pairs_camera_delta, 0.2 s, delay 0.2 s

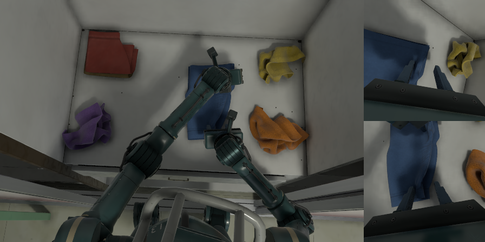R 117 24 1141, -6 -29 96, 100 -5 5, 50. L 164 -147 1184, 34 -15 93, 93 -7 -36, 50. Base. Camera 1916, 1 -27 -96

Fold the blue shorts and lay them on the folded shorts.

R: position x=+24 y=-2 z=+0 rotation rx=-0.1 ry=+7.6 rz=-0.2 | L: position x=+18 y=-1 z=+0 rotation rx=-0.4 ry=+4.8 rz=-0.1 | base forward=+0 left=+0 turn_left=+0.0
